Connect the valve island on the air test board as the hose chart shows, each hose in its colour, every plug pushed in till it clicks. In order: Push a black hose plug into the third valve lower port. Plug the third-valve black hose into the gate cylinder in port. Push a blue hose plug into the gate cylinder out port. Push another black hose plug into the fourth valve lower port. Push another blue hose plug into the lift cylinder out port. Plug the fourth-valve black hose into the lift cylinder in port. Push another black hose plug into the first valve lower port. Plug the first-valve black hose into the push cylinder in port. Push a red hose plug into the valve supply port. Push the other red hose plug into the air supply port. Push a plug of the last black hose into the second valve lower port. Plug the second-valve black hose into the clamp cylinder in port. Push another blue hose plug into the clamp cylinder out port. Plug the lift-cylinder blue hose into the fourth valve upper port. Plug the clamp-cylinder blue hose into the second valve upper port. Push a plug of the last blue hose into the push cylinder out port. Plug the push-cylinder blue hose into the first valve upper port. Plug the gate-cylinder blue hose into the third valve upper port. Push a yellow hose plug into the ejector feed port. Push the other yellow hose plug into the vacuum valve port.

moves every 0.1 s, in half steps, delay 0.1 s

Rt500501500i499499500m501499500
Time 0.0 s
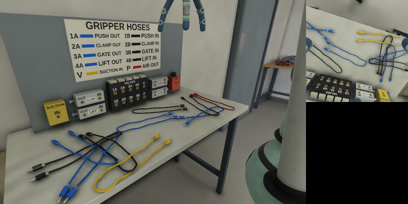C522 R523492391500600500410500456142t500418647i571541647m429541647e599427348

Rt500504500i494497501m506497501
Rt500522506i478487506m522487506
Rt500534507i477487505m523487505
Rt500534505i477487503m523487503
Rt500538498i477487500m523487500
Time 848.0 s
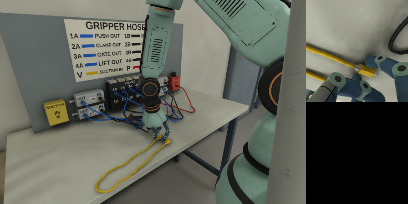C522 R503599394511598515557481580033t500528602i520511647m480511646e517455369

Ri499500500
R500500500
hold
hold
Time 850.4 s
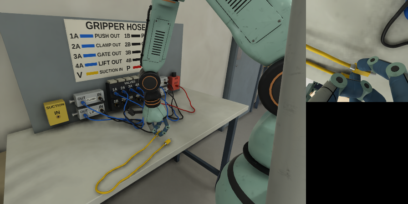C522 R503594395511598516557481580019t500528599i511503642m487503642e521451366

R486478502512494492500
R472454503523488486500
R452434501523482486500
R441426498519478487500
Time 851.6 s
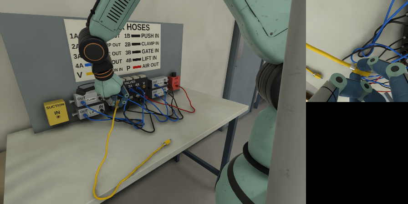C522 R461559392505589545509454588019t500528599i511503642m488504642e519443347

R390506479500456500500
R391514483498456501500
R391526489496458501500
R394536499496460501500
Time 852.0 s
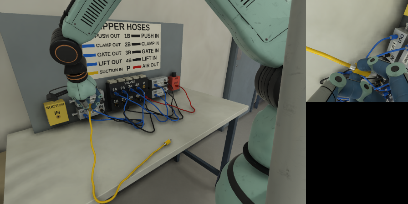C522 R436561388491589544479455587019t500528599i511502642m488504642e510450346

R397546508496460501500
R403552517496462501500
R409558530496464501500
R414560541496468499500
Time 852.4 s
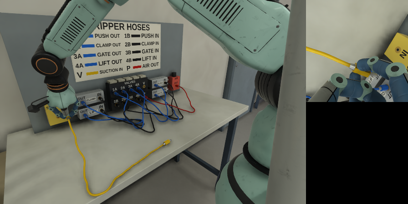C522 R413571391480591537455458578019t500528599i511502642m488504642e497463349

R429554546496474499500
R442546546496480501500
R457536541498486501500
R469528535498492501500
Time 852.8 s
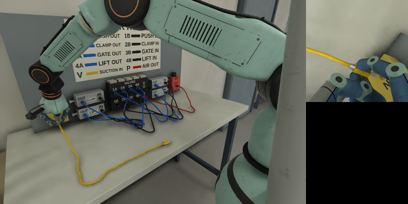C522 R399582400475592530441461570019t500528599i511502642m488504642e488482355

R483516520500496500500
R496506508501498502500
hold
hold
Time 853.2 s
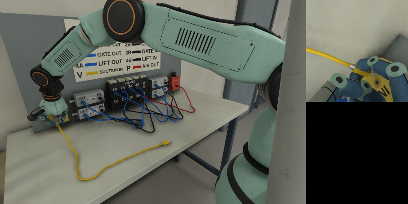C522 R396584403474592529439461569019t500528599i511502642m488504642e485490358

R502500514
R504498524
R505500528
R502502525
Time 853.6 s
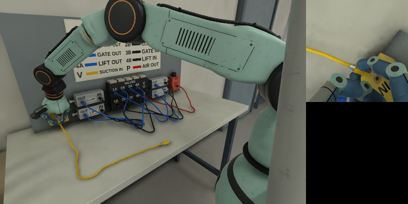C522 R396584407474592529439461569019t500528599i511502642m488504642e486490359

R501502515
hold
hold
hold
R499500503
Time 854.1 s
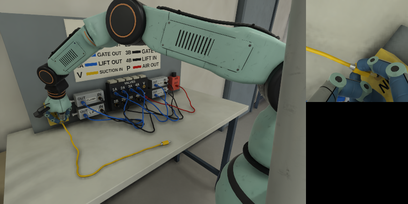C522 R397585409474592529439461569019t500528599i511502642m488504642e486491361

R497502505
R496504508
R497504505
R499504504
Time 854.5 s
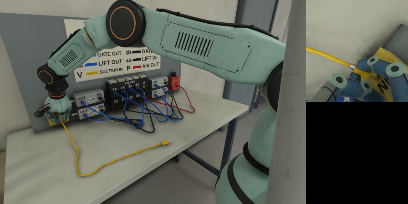C522 R396585411474592529439461569019t500528599i511502642m488504642e486493361

R499502504
R499502504
R499502504
R499502504
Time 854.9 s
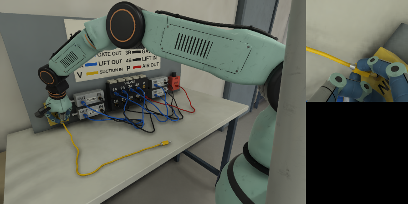C522 R396586411474592529439461569019t500528599i511502642m488504642e486494362

hold
R499502504
R497502505
R499500498
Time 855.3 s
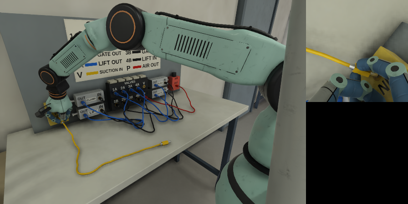C522 R396586412474592529439461569019t500528599i511502642m488504642e486495362

hold
hold
hold
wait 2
R498496501499500498500
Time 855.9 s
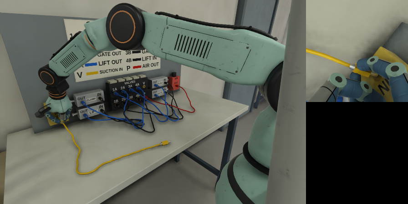C522 R396586412474592529439461569019t500528599i511502642m488504642e486494362

R496494501497502497500
R496494501497504497500
R498492501496504495500
R497488499494504496500
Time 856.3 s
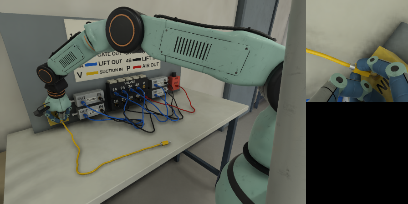C522 R395585412476593528439463570019t500528599i511502642m488504642e485497362

R496488499494506496500
R496488499494504496500
R496490499494502496500
R498492501495502497500
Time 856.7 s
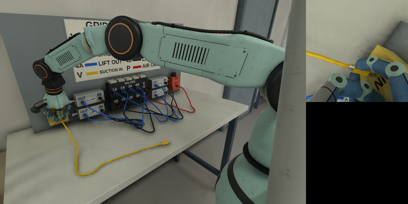C522 R395583411480595525440468574019t500528599i511501642m487503642e484501362

hold
hold
R500500500
hold
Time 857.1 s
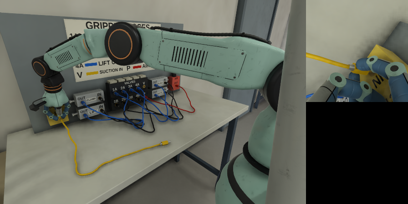C522 R394582411482596523441471575019t500528599i511501642m487502642e484504363

hold
hold
hold
hold
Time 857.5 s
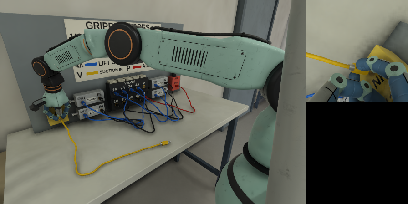C522 R394582411482596523441471575019t500528599i511501642m487502642e484504363

hold
hold
hold
R498502501505500503500
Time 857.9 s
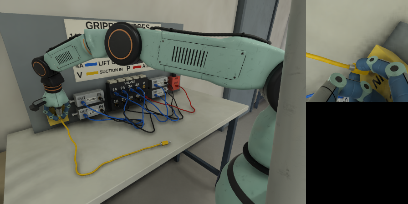C522 R394582411482596523441471575019t500528599i511501642m487502642e484504363

R496502501508500504500
R495498504
R492498507
R489498512
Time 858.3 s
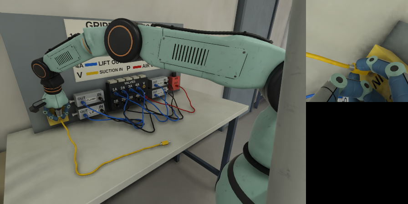C522 R394582412480595526441468574019t500528599i511501642m487502642e484502362

R489498512
R489498512
R493498511
R495498510
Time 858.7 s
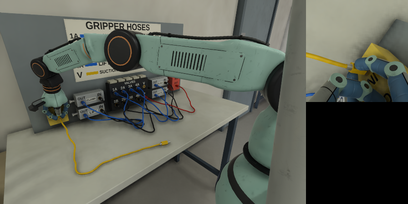C522 R392582413481595526441468574019t500528599i511499641m487499641e483509362

hold
R499498503t500499499
R502500499
R502500499
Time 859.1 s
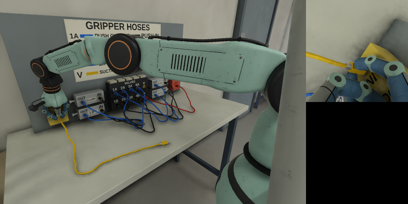C522 R392582414480595526441467574019t500527599i511498641m487498641e483509362

Rt500500499
hold
hold
Rt500500501i506504499m494504499
hold
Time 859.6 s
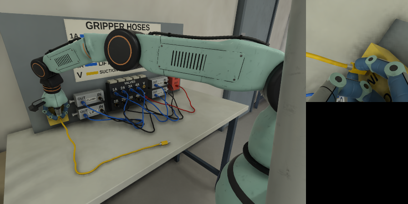C522 R392582413480595526441467574018t500527597i511499642m487499642e483507362

Rt500501502i506503499
Rt500501502i508505501m493505500
Rt500501502i507508504m494507504
Rt500501502i503507504m499506504
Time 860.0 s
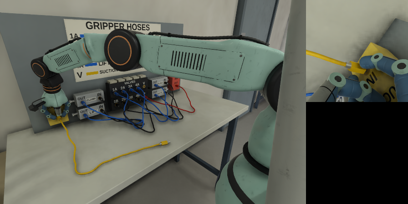C522 R392582414480594526441467574029t500528600i519504641m480505641e483507362

Rt500500502i499504503m502504503
Rt500500502i499502502m502502502
Rt500500502i497503502
Rt500500503i496504502
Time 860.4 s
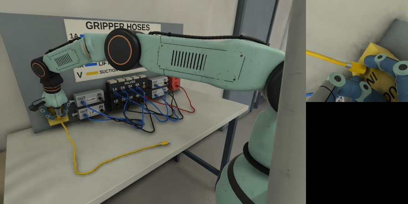C522 R392582413480594526441467574033t500528602i521509645m480510645e483507362

Rt500500504i495505502m500501502
Rt500500504i497505502m500500501
R503502501500500500500t500499500i500505501
R508504493506500504500t500499497i503505500
